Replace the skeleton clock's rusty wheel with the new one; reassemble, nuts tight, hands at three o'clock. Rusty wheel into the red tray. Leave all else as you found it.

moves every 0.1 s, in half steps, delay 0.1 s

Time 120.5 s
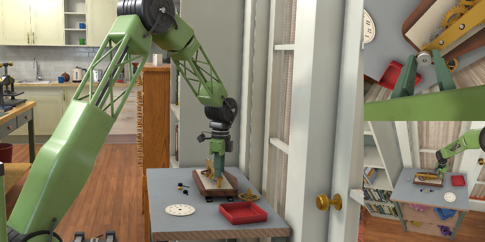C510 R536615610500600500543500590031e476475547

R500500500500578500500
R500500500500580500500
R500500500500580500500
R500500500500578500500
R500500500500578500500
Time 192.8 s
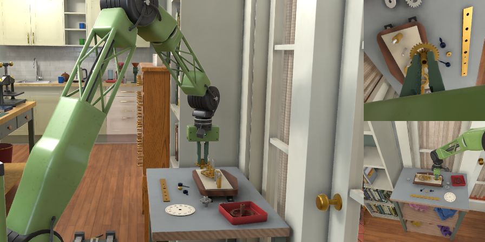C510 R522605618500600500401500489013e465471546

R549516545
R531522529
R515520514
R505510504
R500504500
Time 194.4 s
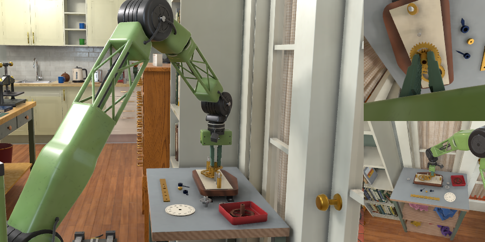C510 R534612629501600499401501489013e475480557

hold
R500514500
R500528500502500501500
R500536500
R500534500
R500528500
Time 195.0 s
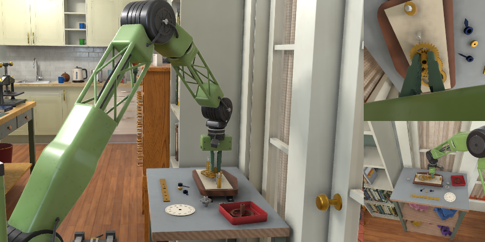C510 R534618629500600500401500489013e476482558

R500520500
R500508500
R500502500
hold
hold
R500500500500500500510
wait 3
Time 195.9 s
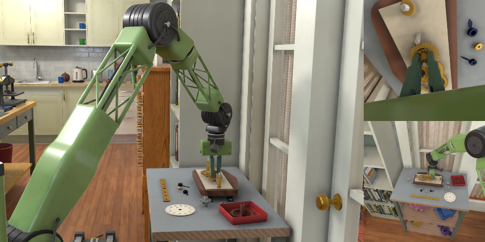C510 R534622629500600500401500489013e478484560

hold
hold
hold
hold
R500492500
R500476500
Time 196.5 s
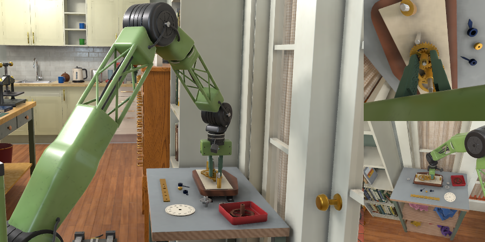C510 R534622629500600500401500489023e478484560

R500460497
R497450490
R492452468
R480458434
R473474411
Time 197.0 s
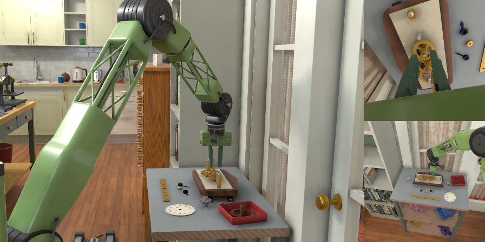C510 R533611625500600500401500489023e474478554

R470498401
R471524400
R473544404
R477556422
R484564445
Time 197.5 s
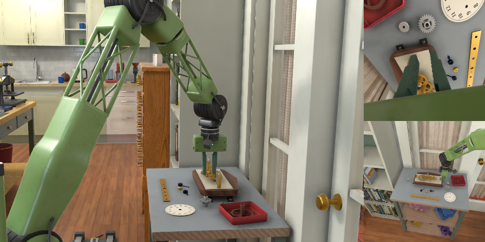C510 R525613599500600501401500489023e468469539

R490556470
R497538488
R498518496
hold
R500500500
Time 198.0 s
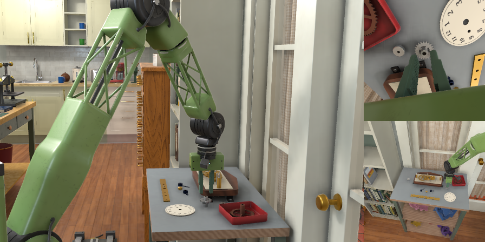C510 R523625591500600500401500489023e472471540

hold
hold
R500514500
R500528500
R502528501
R500518500
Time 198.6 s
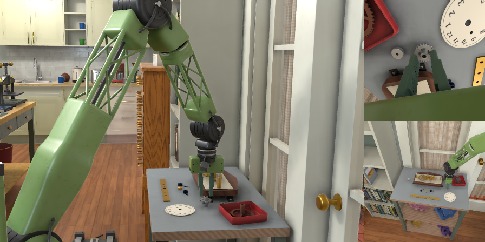C510 R523629591500600500401500489023e474473542

R500510500
hold
hold
R500500500500500500484
hold
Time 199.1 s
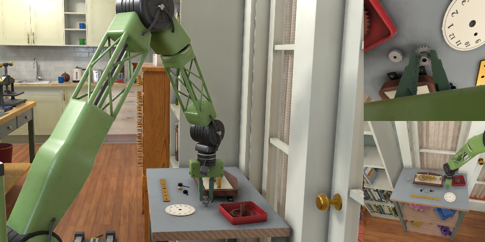C510 R523631591500600500401500489023e475474543

hold
hold
hold
hold
R500490500
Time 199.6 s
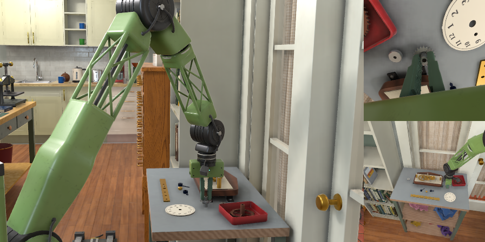C510 R523631591500600500401500489013e475474543

R500474500
R504450505
R506428515
R511416529
R517416543
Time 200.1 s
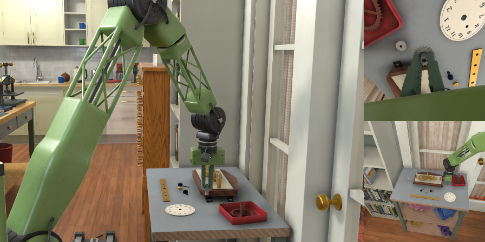C510 R524618593500600500401500489013e471470539

R524426557
R527436566
R533454576
R535476580
R529504568
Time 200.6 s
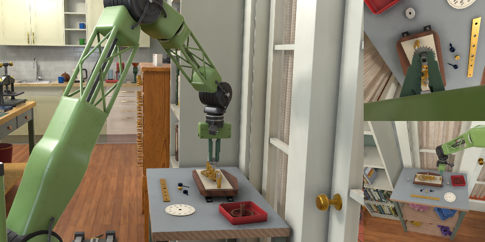C510 R532601611500600500401500489013e468469540

R517530543
R507538520
R502528507
R500514500
hold
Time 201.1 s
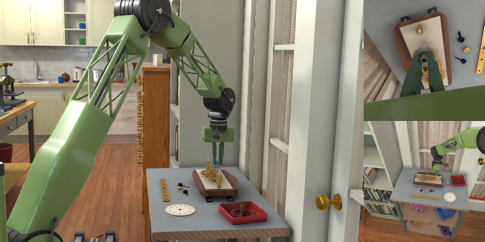C510 R535607619500600500401500489013e473476549

hold
R500500500
hold
R500504500
R500510500
R502514501
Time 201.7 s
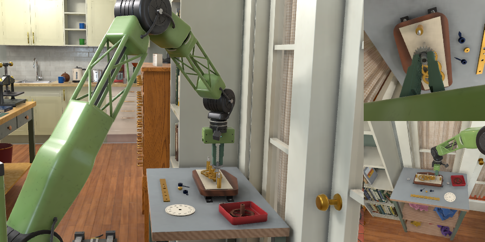C510 R535608619500600500401500489013e474476549

R500512500
R500508500
hold
hold
hold
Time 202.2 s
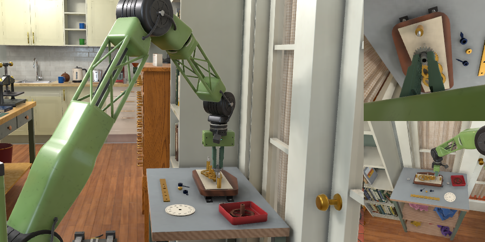C510 R535611620500600500401500489013e475477551

R500514500
R500528500
R500536500
R500534500
R500528500
